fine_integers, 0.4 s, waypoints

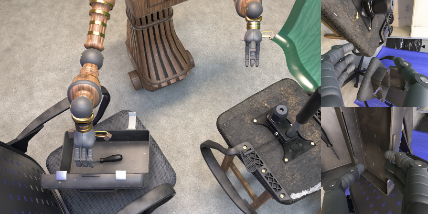R 723 -580 859, 40 -27 -88, 80 -36 48, 40, tips 0 -30 145, 23 28 147, 0 28 147, -23 28 146. L 576 234 788, 77 -38 -51, 37 -39 85, 79, tips 0 49 145, 23 -48 146, 0 -48 147, -23 -48 147. Camera 1211 -432 2043, -43 14 -89, 40 92 -5
72327,-58018,85894,22526,14292,2781,3951,0,-2953,14472,2303,2768,14679,0,2769,14651,-2303,2796,14639,57599,23352,78768,19674,9858,7633,7929,0,4915,14479,2303,-4781,14632,0,-4784,14681,-2303,-4773,14658

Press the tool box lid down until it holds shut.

76526,-59968,87761,21784,13926,3969,3985,0,-2990,14460,2303,2747,14685,0,2779,14645,-2303,2752,14630,57518,23394,78767,19679,9852,7629,7996,0,4959,14478,2303,-4784,14632,0,-4787,14679,-2303,-4774,14656
